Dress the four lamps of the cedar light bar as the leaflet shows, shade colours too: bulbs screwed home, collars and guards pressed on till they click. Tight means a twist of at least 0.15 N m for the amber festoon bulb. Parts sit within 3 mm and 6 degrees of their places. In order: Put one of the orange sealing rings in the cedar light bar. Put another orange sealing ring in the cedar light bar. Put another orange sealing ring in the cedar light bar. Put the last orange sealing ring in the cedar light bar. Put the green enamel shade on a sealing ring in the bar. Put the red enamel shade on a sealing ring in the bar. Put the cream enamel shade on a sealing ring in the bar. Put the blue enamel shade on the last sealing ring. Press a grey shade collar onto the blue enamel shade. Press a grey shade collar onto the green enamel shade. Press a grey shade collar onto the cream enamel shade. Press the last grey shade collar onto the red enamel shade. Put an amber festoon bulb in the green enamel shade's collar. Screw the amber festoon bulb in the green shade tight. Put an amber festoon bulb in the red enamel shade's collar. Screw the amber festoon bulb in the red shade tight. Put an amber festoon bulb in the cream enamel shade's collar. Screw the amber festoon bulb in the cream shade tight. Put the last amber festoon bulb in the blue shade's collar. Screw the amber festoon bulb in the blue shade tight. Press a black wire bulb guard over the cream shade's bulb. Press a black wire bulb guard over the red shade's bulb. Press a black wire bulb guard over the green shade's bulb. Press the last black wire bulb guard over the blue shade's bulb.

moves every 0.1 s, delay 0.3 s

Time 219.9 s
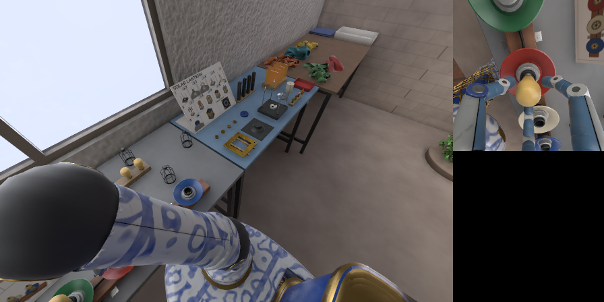C549 R412660285500600500466500594050t500467647i528517647m472517647e465537270

R500500501500445499500
R500500500500445499500
R500500500500446500500
R501500500500446500500
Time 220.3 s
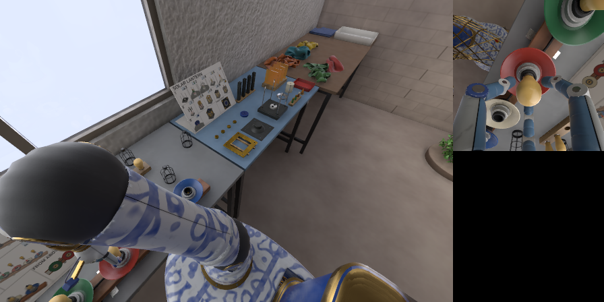C549 R412660285500600500408500539050t500467647i529517647m472517647e465537275

R500500500501445500500e501500506
R500500500501445500500
R500499500501445500500
R500499501500445500500
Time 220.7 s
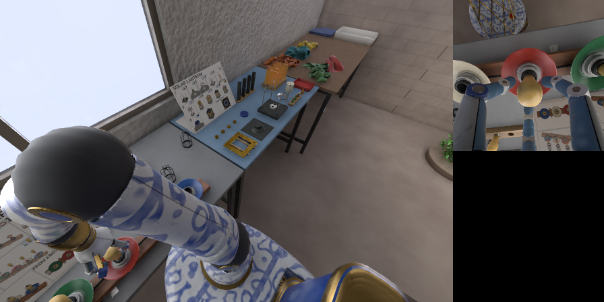C549 R412660285500600500408500460050t500467647i529517647m472517647e465536279

R500500500500445500500
R500500500501445500500
R500500500501446500500
R500500500501446500500
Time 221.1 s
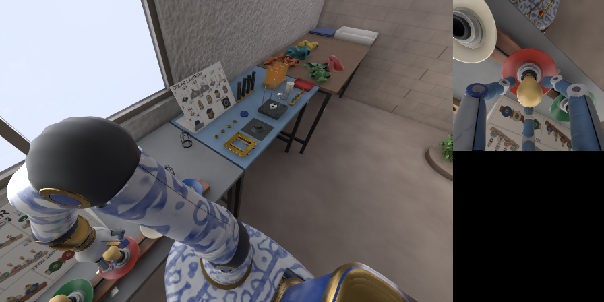C549 R412660285500600500467500406050t500467647i529517647m472517647e466536284

R500500500500445500500
R500500500500445499500
R500500500501445500500e500501507
R501500500501445500500
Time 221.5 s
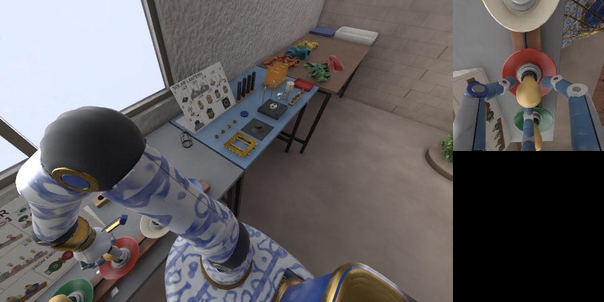C549 R412660285500600500546500411050t500467647i529517647m472517647e466536289

R501500500500449500500
R500500501500468500500
hold
hold
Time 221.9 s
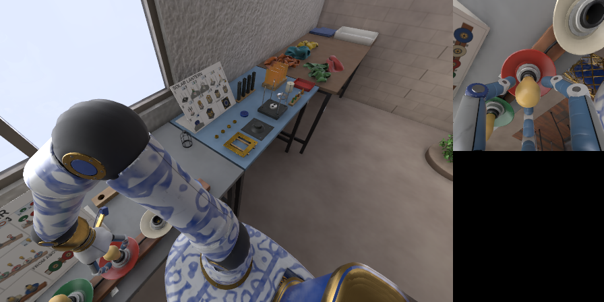C549 R412660285500600500596500472050t500467647i529517647m472517647e466537293

hold
R500499500500500500500t500503500i497498500m503498500
Rt500505500i496497500m505497500
R500500500t500505500i496497500
Rt500505500i495497500m505497500
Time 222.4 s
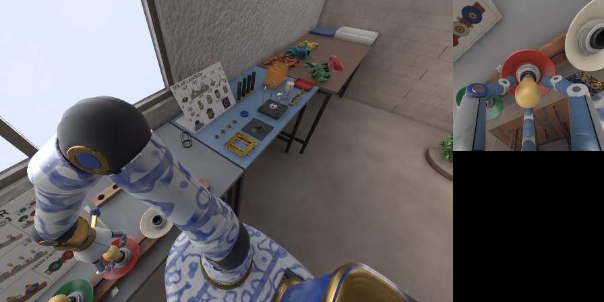C549 R412660285500600500598500481050t500467647i529517647m472517647e466537293

Rt500505500i495498500m505497500
Rt500502500i498499500m502499499
Rt500504498i496498498m506496497
Rt500507497i492495496m510494495
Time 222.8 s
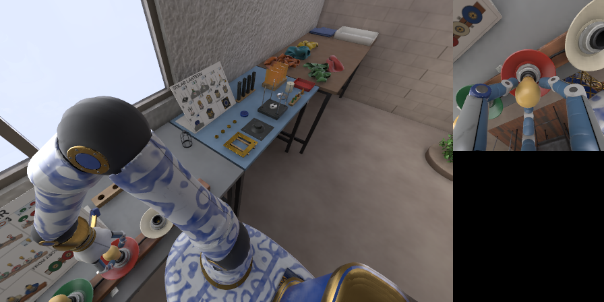C549 R412660285500600500598500482039t500473647i524513647m476514647e466537293

R500500500500504500500t500509496i490494495m512492494
R500499500500523500500t500508497i491495496m512493495
R500499500499544500500
R500499500499554500500t500508497i490496496m511492495
R500499500500556500500t500509496i489495495m512491494
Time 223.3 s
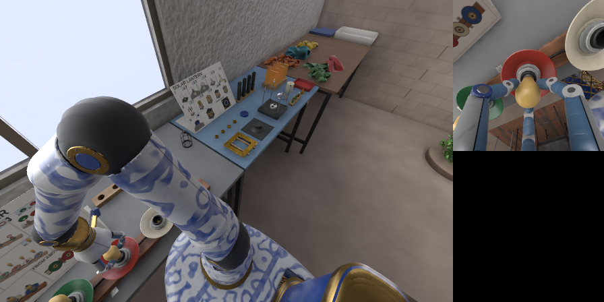C549 R412660285500600500597500475036t500474646i522512646m477514646e466537292

R500499500500556500500t500511496i487494495m514490494
R500499500499556500500i486493494m515489493
R500499501499556500500e500499487
R500499501500556500500
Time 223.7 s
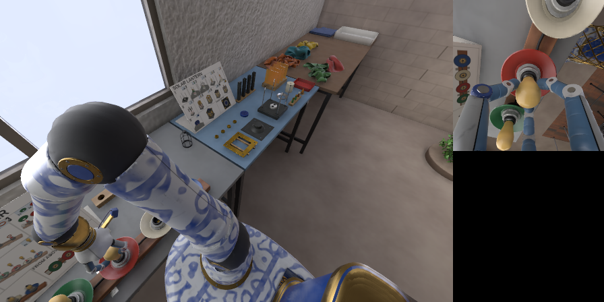C549 R412660285500600500551500414035t500475646i522512646m478514646e466536288

R500499500500556500500
R500499501500556500500
R500499501500556500500
R500499501499556501500
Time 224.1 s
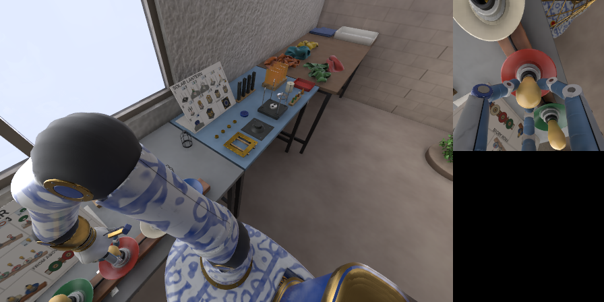C549 R412660285500600500470500405035t500475646i522512646m478514646e465536283

R500499501499556501500
R500499501500556500500i485494494m513488493
R500499501500556500500
R500499502499556500500
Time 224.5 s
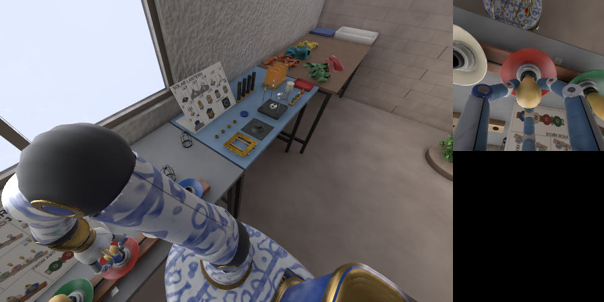C549 R412660285500600500409500458035t500475646i522512646m478515646e465536279

R501499502499556500500e499501486
R501499502500556500500
R501499501500556500500
R501499502500556500500i484495494
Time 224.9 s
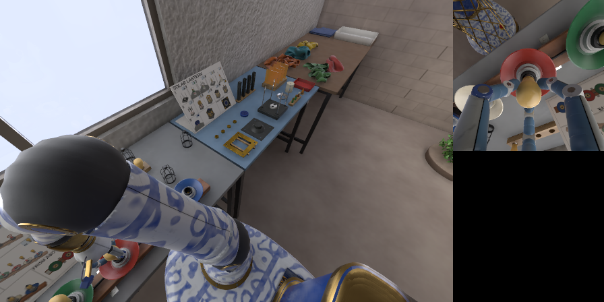C549 R412661285500600499408501539035t500475646i523512646m478514646e465537274

R501499501500556500500
R501499501500556500500
R502499501500556500500
R502499501500556500500
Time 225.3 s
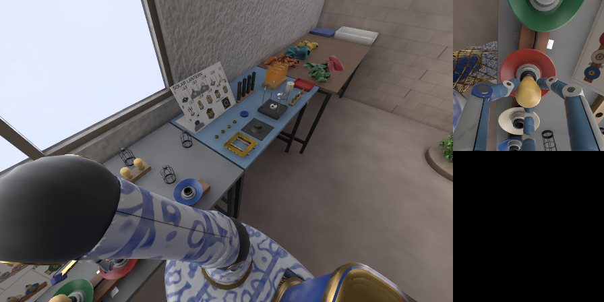C549 R412661285501600499467501595035t500474646i522511646m478513646e464538269

R502499501500556500500
R502499500500556500500e499506479
R502499500500556500500
R501499500500556500500
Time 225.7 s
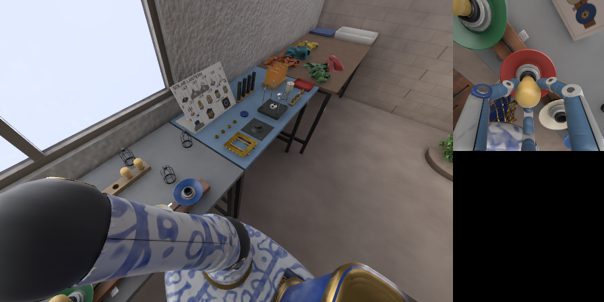C549 R412661285500600499548501588035t500474646i522512646m478513646e464540263

R501499500500556500500
R501499500500556500500
R501499500500556500500
R501499500499552500500t500512495i487495494e496519470
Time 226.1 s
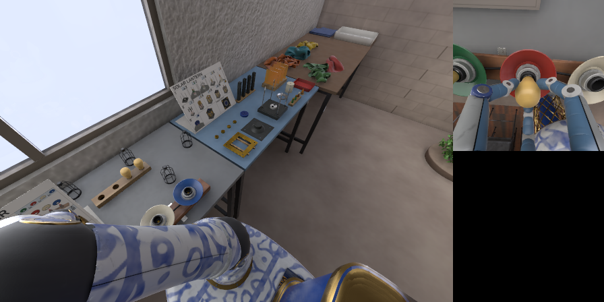C549 R412661285500600500597500523035t500474646i521512646m477513646e463543254

R501499500499532500500
R500499500500512500500
hold
Rt500508497i492497497m510493496
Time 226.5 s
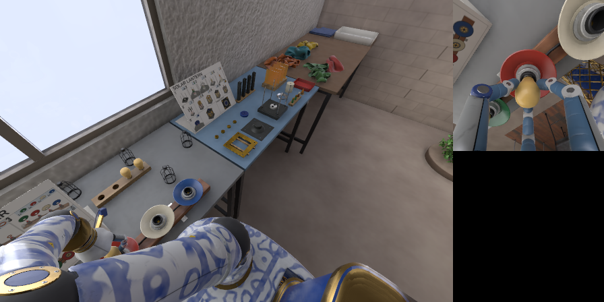C549 R412661285500600500586500448035t500474646i521512646m477512646e462549244

hold
hold
R501498500
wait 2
R501497500t500506498i494497498m508494497e500503495
